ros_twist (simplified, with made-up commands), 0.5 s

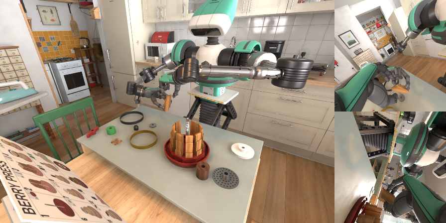R 377 -43 244, 13 91 -40, -97 21 16, 23, tips 15 27 124, 25 64 126, 7 65 125, -10 43 56, -22 42 50. L 401 17 343, -22 -37 -90, 9 91 -39, 41, tips 15 -19 124, 24 -74 125, 6 -75 125, -10 -40 66, -21 -39 60. Base. Camera 902 507 595, -62 -64 -45, -71 71 -3

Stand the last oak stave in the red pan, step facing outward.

right_twist: {linear: {x: -0.001, y: -0.001, z: 0.001}, angular: {x: 0.00, y: 0.00, z: 0.00}}
right_gripper: {position: 0.008}
right_thumb: {thumb_x: -0.002, thumb_y: -0.011, thumb_z: 0.004}
right_index: {index_x: -0.001, index_y: 0.003, index_z: 0.001}
right_middle: {middle_x: 0.001, middle_y: 0.005, middle_z: 0.003}
right_ring: {ring_x: 0.000, ring_y: 0.000, ring_z: 0.000}
right_little: {little_x: 0.000, little_y: 0.000, little_z: 0.000}
left_twist: {linear: {x: 0.001, y: -0.006, z: -0.004}, angular: {x: -0.01, y: -0.01, z: -0.03}}
left_gripper: {position: 0.041}
left_thumb: {thumb_x: 0.000, thumb_y: 0.000, thumb_z: 0.000}
left_index: {index_x: 0.000, index_y: 0.000, index_z: 0.000}
left_middle: {middle_x: 0.000, middle_y: 0.000, middle_z: 0.000}
left_ring: {ring_x: 0.000, ring_y: 0.000, ring_z: 0.000}
left_little: {little_x: 0.000, little_y: 0.000, little_z: 0.000}
cmd_vel: {linear: {x: 0.000, y: 0.000}, angular: {z: 0.000}}
